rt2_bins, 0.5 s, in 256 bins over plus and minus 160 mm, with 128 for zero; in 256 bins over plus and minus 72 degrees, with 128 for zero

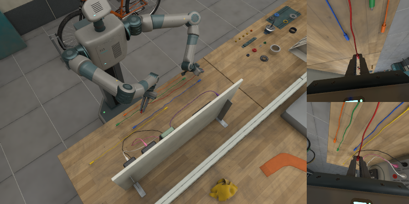R 470 -16 948, 28 -65 -71, 91 40 0, 12. L 469 615 908, 8 70 -71, -99 12 0, 12. Base. Camera 1095 -351 2341, -39 28 -88, 62 79 -3

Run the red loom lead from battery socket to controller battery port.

0 164 126 158 129 128 163 255 150 94 162 128 128 109 255 128 128 128
